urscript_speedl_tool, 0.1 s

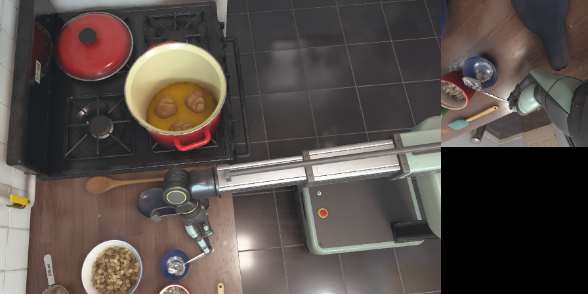R -32 1004 4, 43 28 -86, -3 95 30, 0, tips 14 40 124, 24 50 126, 7 52 125, -11 43 56. Camera 1059, 1 96 29, 100 -1 0

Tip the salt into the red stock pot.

speedl(in_tool([-0.001, -0.128, 0.064, 0.57, 1.17, -0.09]), a=5)
rq_move(255)
set_thumb([0.000, 0.000, 0.000])
set_index([0.000, 0.000, 0.000])
set_middle([0.000, 0.000, 0.000])
set_ring([0.000, 0.000, 0.000])
